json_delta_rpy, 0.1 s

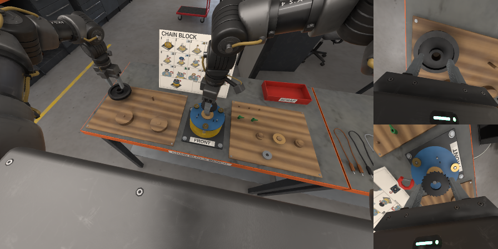R 481 -10 168, 0 0 -100, -98 19 0, 65. L 599 508 74, 0 0 -100, -3 -100 0, 58. Base. Camera 117 15 589, 51 10 -86, 19 -98 0

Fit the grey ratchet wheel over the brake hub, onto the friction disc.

{"right": {"position": {"x": -0.4, "y": -0.3, "z": -4.2}, "grip": 0.49}}
